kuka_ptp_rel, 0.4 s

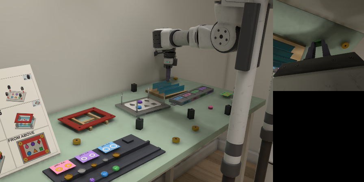R joints 9 80 92 55 97 82 84, 770 -399 33, 0 0 -100, 51 -86 1, 21. Torso joints 688. Base. Camera -194 942 499, 63 -71 -32, -74 -67 3

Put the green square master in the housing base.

PTP_REL {A1 -13.49, A2 3.16, A3 -0.51, A4 21.77, A5 -1.13, A6 4.33, A7 -16.41}
GRIP(12.1)
